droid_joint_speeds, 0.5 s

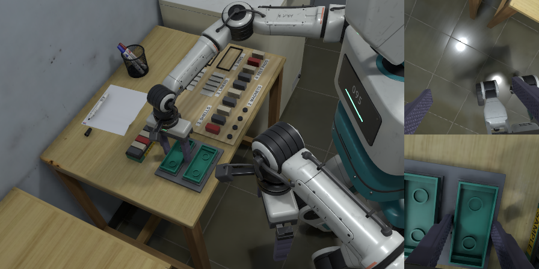R joints 91 23 -110 62 -79 73 -18, 581 -188 29, -1 1 -100, 82 -57 -1, 63. L joints 127 49 -101 110 118 -98 61, 385 214 299, 0 0 -100, 0 -100 0, 128. Torso joints 303. Base. Camera 493 542 1036, 0 -62 -79, -99 13 -10

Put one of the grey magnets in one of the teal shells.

[0.11, 0.09, 0.02, 0.18, 0.01, 0.07, 0.08, 0.50, 0.00, 0.00, 0.00, 0.00, 0.00, 0.00, 0.00, 0.00, 0.000, 0.000, 0.000, 0.000]
